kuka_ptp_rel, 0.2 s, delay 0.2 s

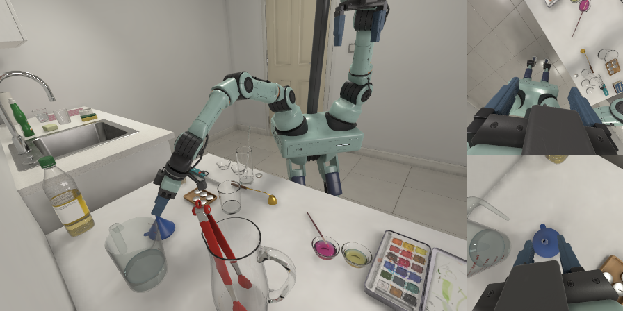R joints 33 46 -5 55 133 -45 -106, 420 -665 848, 5 -57 -82, -100 -9 0, 46. L joints -65 30 -27 46 -7 115 36, 295 -39 1252, 0 0 -100, 0 -100 0, 94. Torso joints 309. Camera 985 -413 1266, -90 -1 -43, 4 99 -10

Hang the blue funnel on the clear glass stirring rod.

R: PTP_REL {A1 0.14, A2 0.26, A3 0.14, A4 -0.37, A5 0.00, A6 -0.06, A7 -0.14}
L: PTP_REL {A1 0.03, A2 0.06, A3 0.01, A4 -0.08, A5 0.02, A6 0.03, A7 0.00}
